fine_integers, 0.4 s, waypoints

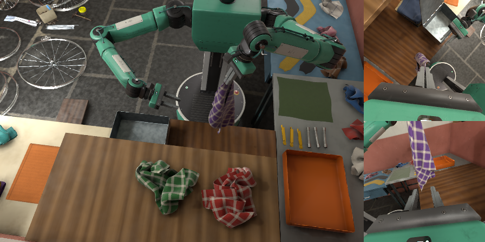R 545 -182 270, 9 95 -30, 100 -10 -1, 34. L 564 21 505, 13 -27 -95, -85 -53 3, 2. Base. Camera 1162 -67 1277, -46 -7 -88, -13 99 -1
54459,-18206,26950,-15174,-13665,-11012,3400,56373,2139,50506,25732,-14273,3767,197,0,0,0

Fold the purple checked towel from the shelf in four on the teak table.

54472,-16792,27750,-15379,-13336,-11398,3400,56624,1769,50506,27619,-11263,3668,298,74,-6,-1
